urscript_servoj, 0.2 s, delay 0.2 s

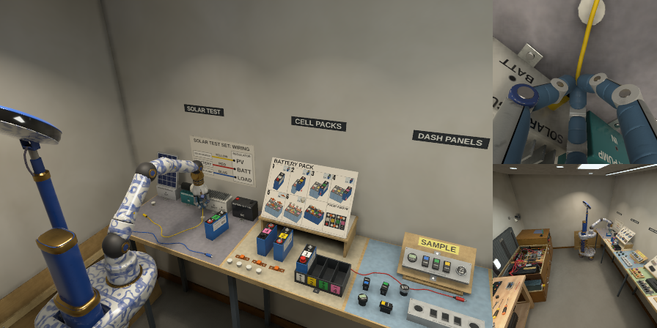R joints -5 43 -13 74 10 62 -115, 629 -31 49, 5 0 -100, -26 97 -1, 0, tips 0 -8 147, 8 6 148, -3 6 146. Torso joints 502. Base. Camera -690 -1102 1114, 78 45 -44, 48 -88 -6
servoj([-0.0820, 0.7461, -0.2289, 1.2871, 0.1807, 1.0831, -2.0003])
rq_move(254)
set_thumb([0.000, -0.008, 0.147])
set_index([0.008, 0.006, 0.148])
set_middle([-0.003, 0.006, 0.146])
set_torso([0.502])
set_base([0.000, 0.000, 0.0000])

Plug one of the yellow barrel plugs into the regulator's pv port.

servoj([-0.0878, 0.7196, -0.2281, 1.3331, 0.1786, 1.0508, -2.0003])
rq_move(255)
set_thumb([0.000, 0.003, 0.141])
set_index([-0.005, -0.003, 0.139])
set_middle([0.007, -0.003, 0.139])
set_base([0.000, 0.000, 0.0001])
